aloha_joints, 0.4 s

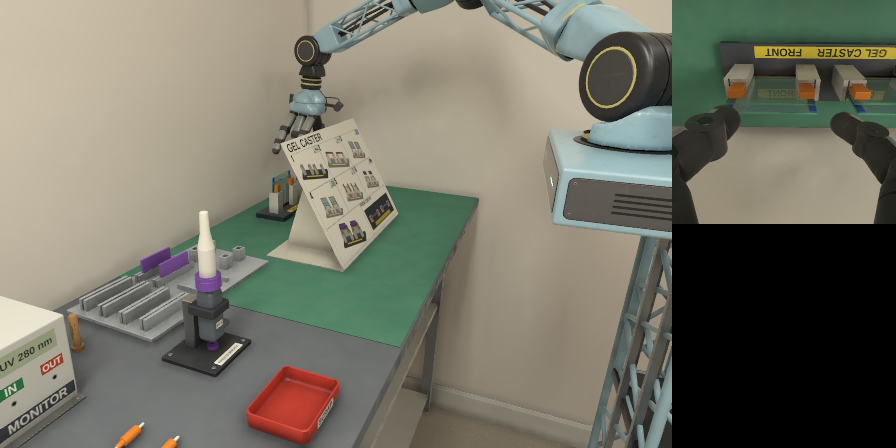R joints 51 64 40 66 -41 59 -93, 812 -440 164, 7 -2 -100, 11 99 -1, 75, tips 0 -49 176, 30 125 157, 0 50 178, -30 125 157. Torso joints 648. Base. Camera 245 932 468, 30 -89 -34, -94 -33 3
[0.885, 1.111, 0.705, 1.160, -0.713, 1.030, -1.620, 0.50, 0.000, -0.049, 0.176, 0.030, 0.125, 0.157, 0.000, 0.050, 0.178, -0.030, 0.125, 0.157, 0.648, 0.000, 0.000, 0.000]

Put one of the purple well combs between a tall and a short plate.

[0.805, 1.049, 0.692, 1.325, -0.719, 0.958, -1.447, 0.59, 0.000, -0.057, 0.176, 0.030, 0.125, 0.157, 0.000, 0.055, 0.178, -0.030, 0.124, 0.157, 0.648, 0.000, 0.000, -0.001]
